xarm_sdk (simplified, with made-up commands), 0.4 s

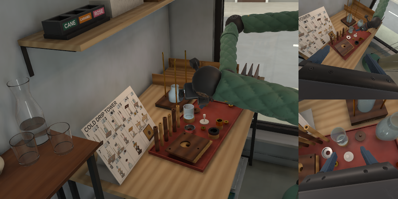R 751 9 127, 54 -21 -81, -35 -94 1, 73. L 760 487 431, 17 -75 -64, -97 -22 0, 110. Camera 710 1385 927, 21 -85 -49, -98 -20 -9
right.set_servo_cartesian([750.6, 9.3, 127.4, 179.6, -35.5, -20.4])
right.set_gripper_position(564)
left.set_servo_cartesian([760.1, 486.6, 431.3, -180.0, -50.1, -77.1])
left.set_gripper_position(850)

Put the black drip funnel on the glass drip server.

right.set_servo_cartesian([704.6, 99.5, 102.4, 179.6, -35.4, -20.3])
left.set_servo_cartesian([759.8, 486.6, 431.2, -179.9, -50.1, -77.0])
